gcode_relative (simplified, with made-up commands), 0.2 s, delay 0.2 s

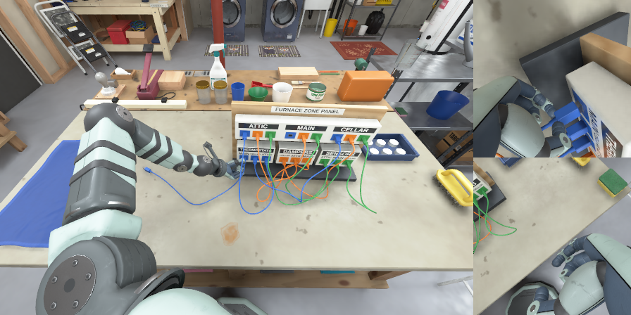R 464 -332 348, -20 80 -57, 58 -38 -72, 20, tips 14 17 90, 14 62 92, 5 37 62, -8 34 56. L 562 265 72, 84 -54 -1, 1 -1 100, 3, tips 14 -27 91, 15 -47 92, 5 -37 54, -8 -34 48. Base. Head 31 49. Camera 121 40 677, 56 34 -75, 52 -86 0

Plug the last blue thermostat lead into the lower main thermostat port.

T1 G91 G1 X-0.2 Y-0.3 Z0.0 A0.0 B0.0 C0.0 S19.7
T2 G91 G1 X3.2 Y1.3 Z1.2 A-1.4 B2.5 C-0.2 S0.5
T2 M100 (thumb) 1.4 -4.7 -4.1
T2 M100 (index) 1.6 4.8 -4.9
